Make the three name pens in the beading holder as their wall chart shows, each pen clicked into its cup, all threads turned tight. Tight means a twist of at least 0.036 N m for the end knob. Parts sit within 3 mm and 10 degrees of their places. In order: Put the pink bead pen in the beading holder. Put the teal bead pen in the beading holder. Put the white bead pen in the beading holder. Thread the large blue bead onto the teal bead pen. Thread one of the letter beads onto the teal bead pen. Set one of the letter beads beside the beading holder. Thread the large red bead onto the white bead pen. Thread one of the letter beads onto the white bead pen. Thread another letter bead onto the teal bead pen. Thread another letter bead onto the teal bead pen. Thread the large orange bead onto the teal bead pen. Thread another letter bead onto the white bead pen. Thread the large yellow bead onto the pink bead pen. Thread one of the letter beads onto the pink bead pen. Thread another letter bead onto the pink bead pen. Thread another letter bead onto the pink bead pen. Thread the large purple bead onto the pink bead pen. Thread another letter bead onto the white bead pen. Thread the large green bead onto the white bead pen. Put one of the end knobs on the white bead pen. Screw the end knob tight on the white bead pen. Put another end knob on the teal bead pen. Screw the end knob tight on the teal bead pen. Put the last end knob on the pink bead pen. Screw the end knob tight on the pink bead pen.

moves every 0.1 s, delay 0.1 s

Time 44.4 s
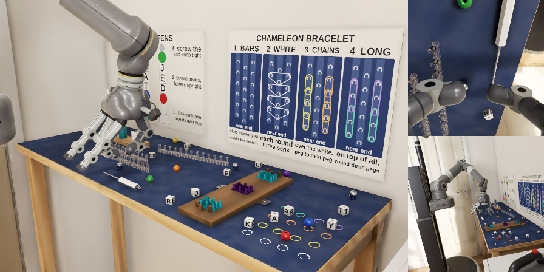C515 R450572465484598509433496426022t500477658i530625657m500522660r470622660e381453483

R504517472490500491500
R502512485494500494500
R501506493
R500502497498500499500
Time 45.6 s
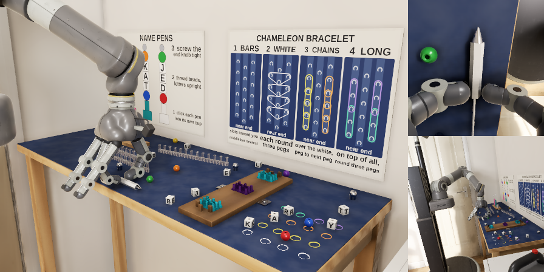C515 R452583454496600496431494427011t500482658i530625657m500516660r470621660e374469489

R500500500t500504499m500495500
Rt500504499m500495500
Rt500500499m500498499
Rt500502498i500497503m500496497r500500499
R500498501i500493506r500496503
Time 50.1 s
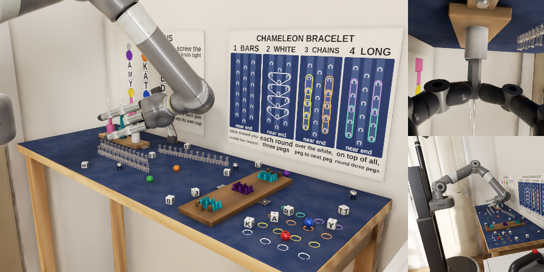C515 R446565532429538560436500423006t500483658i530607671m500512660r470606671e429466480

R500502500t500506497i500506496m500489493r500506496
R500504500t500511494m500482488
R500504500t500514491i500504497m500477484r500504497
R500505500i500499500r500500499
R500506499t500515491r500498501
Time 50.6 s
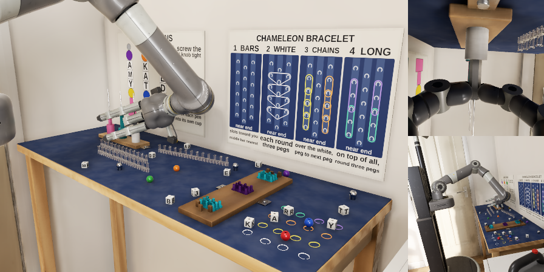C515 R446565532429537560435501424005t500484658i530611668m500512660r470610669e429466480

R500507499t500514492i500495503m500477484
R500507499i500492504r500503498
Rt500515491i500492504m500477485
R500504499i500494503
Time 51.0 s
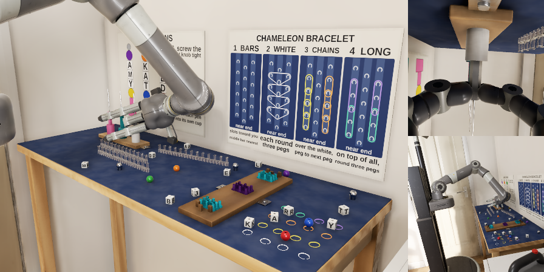C515 R446565532429537560435501424005t500484658i530606671m500512660r470604673e430466480

R500502499i500493503
R500500499
R500498499
hold
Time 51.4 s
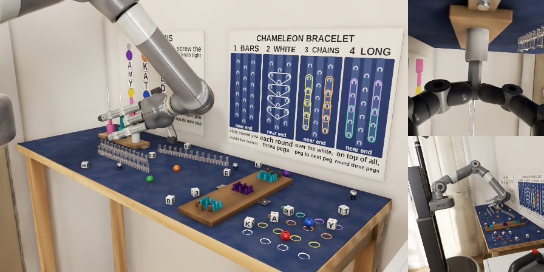C515 R446565532429538560435501424005t500484658i530597675m500512660r470605672e429466480

hold
Rt500508495m500488493r500502499
R500500499t500500499m500499500r500501500
R499500500t500498500m500501500
R500500499t500497500m500503500
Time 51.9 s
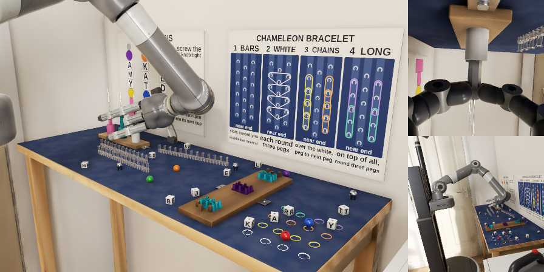C515 R446565532429538560436500424005t500484659i530595676m500512660r470606672e430466480

R504498495t500496500m500505500
R511496488499500499500t500492500i500508496m500509500r500506496
R521495476497499496500i500519490m500509500r500512491
R529496466495499494500t500496500i500520488m500506500r500510493
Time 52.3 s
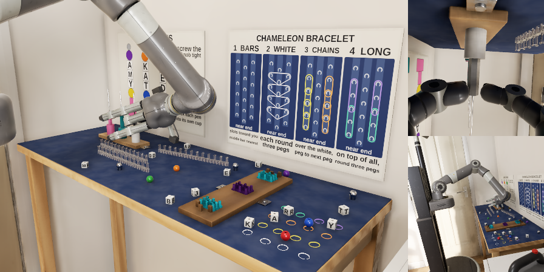C515 R448564529430539560435500424014t500479659i530597675m500517660r470605672e431465479

R534497458493500493500i500518488r500513490
R536499453492499491500i500512491r500512491e510492490
R538500451491499490500i500508493r500507495
R537501452491498490500r500505495
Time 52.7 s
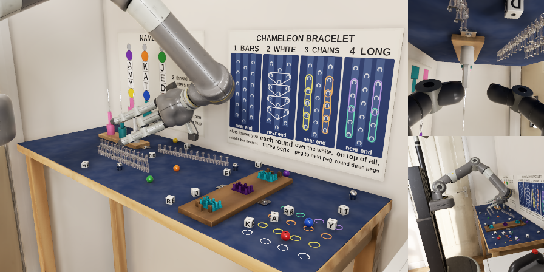C515 R463563511434552555436501423024t500475658i530620661m500522661r470618663e436460474

R537502451491497490500i500502498r500504496
R537502451491497490500t500500499i500503497r500505496
R537502451491496490500i500503497r500505496
R536502452491495490500i500505496r500505496
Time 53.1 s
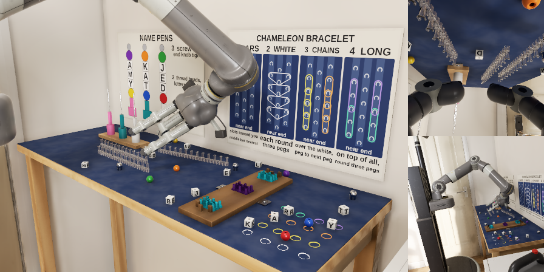C515 R480564490442568545439500421024t500475658i530620661m500523661r470620661e442458469

R537503452491495490500i500503497e511506494
R537504451491495489500
R536504452491495489500i500505496
R536504452491496489500i500503497
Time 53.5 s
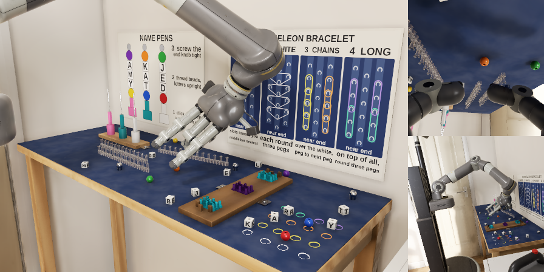C515 R497566468451581532444499417024t500475658i530619662m500523661r470624657e448460465

R536505451492496489500
R536506452492495488500i500505496
R536506452492495488500i500505496
R536506452492496488500
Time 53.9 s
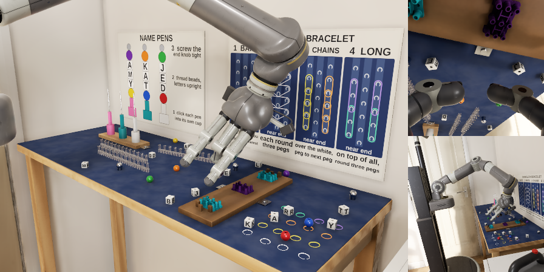C515 R514568446463591519450498413024t500475657i530619662m500523661r470625657e454463461

R536507451492496488500i500504496e512514494
R536508452493496488500i500502498
R536510453493495488500
R535512453493496487500
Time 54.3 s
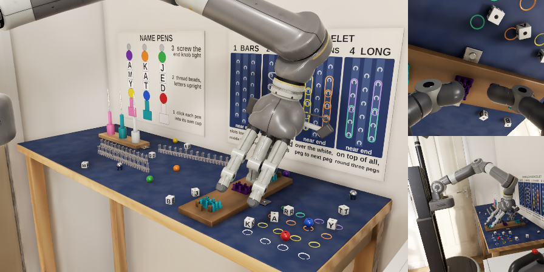C515 R530571425478597507455496411024t500475658i530624658m500523661r470625657e461468456

R532513458494496488500
R527513465495497490500
R518511476496498492500
R510509486497499494500
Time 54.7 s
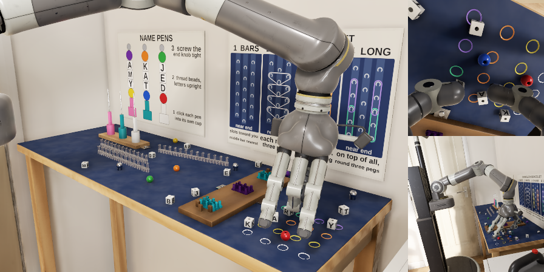C515 R545576406493600498460495408024t500475657i530625657m500523661r470625657e467474450

R504504495
hold
R501500501
hold
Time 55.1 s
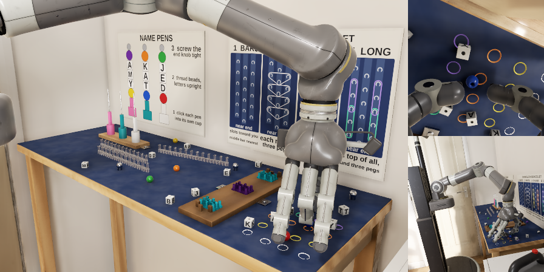C515 R548579402498600495461495408024t500475657i530625657m500523661r470625657e468475450

R500502501t500504500m500495499
R500507501t500505500e501508502
R500512502500500501500m500495500
R500511502t500504500m500495500
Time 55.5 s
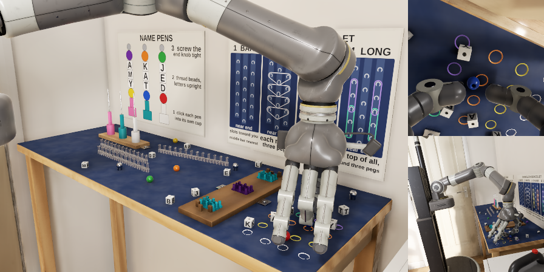C515 R548580402499600495461495408019t500478657i530625657m500519660r470625657e468477451

R500507500m500495500
Rt500503500m500495500
Rt500499500m500498500
Rt500500499i500499501m500498498r500498501
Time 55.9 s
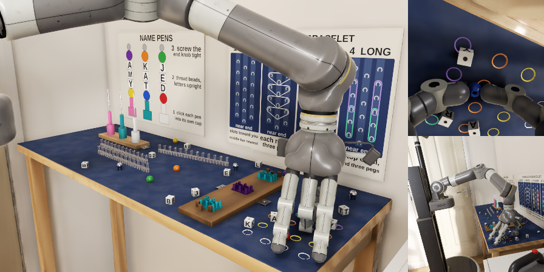C515 R548583402498600495461495408011t500481658i530625657m500515660r470625657e469479450

Rt500501498i500493506m500496497r500494505
Rr500493506
Rt500503499i500492506m500496499r500492506
R500497501i500492506r500492506
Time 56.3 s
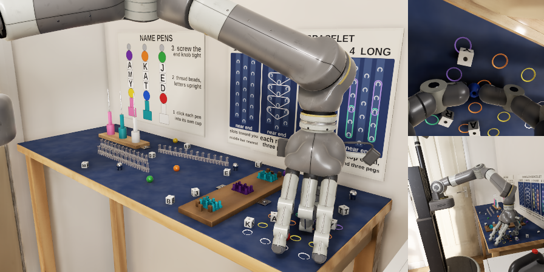C515 R548583402498600495461495408010t500481657i530620661m500513659r470620661e469479450

R498493503i500492506r500492506
R494486510500499500500t500503499i500492505r500492505
R488480520t500503499i500492505m500496498r500492505
R479476533500499500500i500493504r500493504
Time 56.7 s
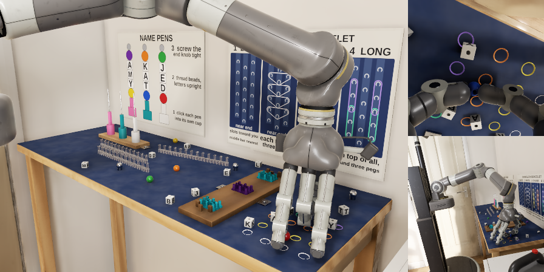C515 R547580404498600495461495408008t500481657i530611668m500512659r470610668e467477452

R472475542500499500500i500493504r500493504
R468476547500498500500t500503499r500494503e461479533
R466478549i500496502
R465480549499498501500
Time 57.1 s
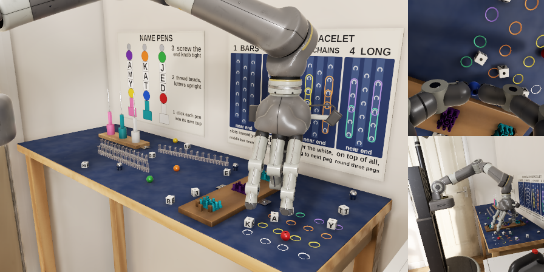C515 R535570421499600496463496407008t500482657i530602673m500512659r470602673e452466464

R464480549
R463481549500498502500
R462482550e454487519
R463483549500498501500e452490518
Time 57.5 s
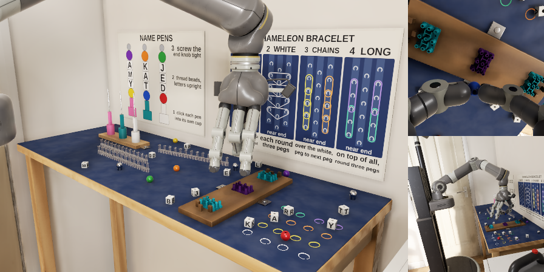C515 R519561443499600495466495406008t500482658i530600674m500512659r470600674e432458475

R463484550
R462484550500499501500
R461485549500498501500
R462485549500498501500
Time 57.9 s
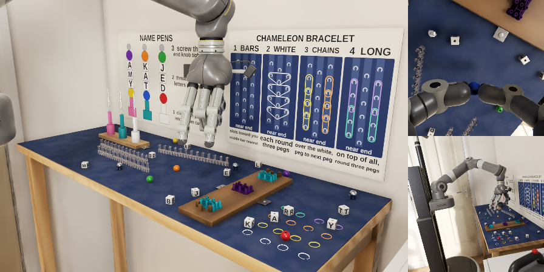C515 R502553464499600495467495406008t500482658i530600674m500512659r470600674e410454482

R462486549500498501500
R462487549500498501500e459500503
R461487549500498501500
R461488549
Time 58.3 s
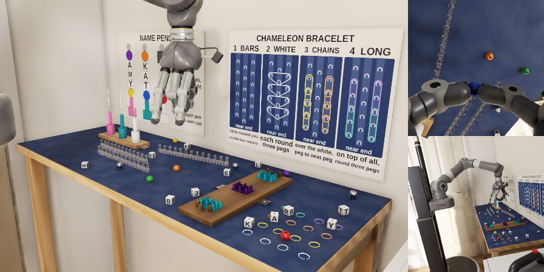C515 R484547486499600495470495405008t500482658i530600674m500512659r470600674e390452483

R461489548500498501500
R461490548
R460490549500498501500
R460491549
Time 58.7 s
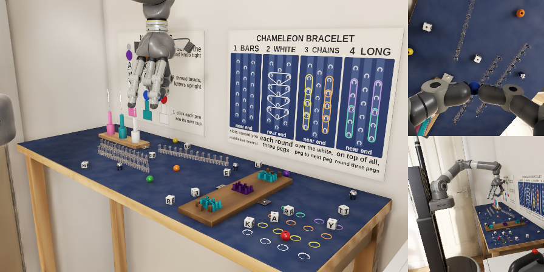C515 R467542507499600495473495404008t500482658i530600674m500512659r470600674e375452482

R460493548501498500500e478509500
R460495548501498500500e480511501
R460497546e485511502
R464501541501499501500e489511502
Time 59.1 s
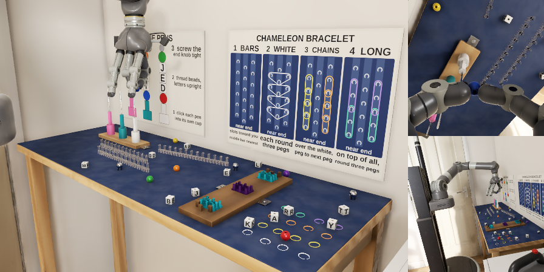C515 R448538528500600495475495403008t500482658i530600674m500512659r470600674e364456482

R470505533501498501500
R481505521
R490504511
R497503504
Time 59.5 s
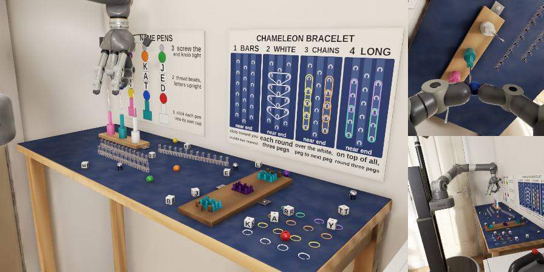C515 R435540543499600494477494403008t500482658i530600674m500512659r470600674e360461483

hold
hold
hold
R500500500
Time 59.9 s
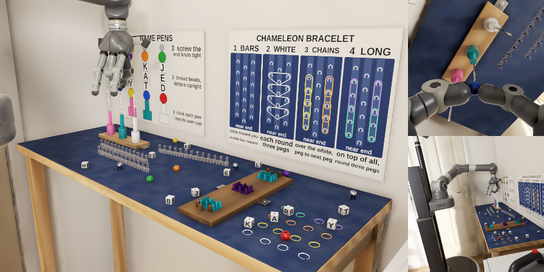C515 R434540544499600495477495403008t500482658i530600674m500512659r470600674e360461483

R500500500499500499500
R499499500494500493500
R498499500489500488500
R497500500492500491500
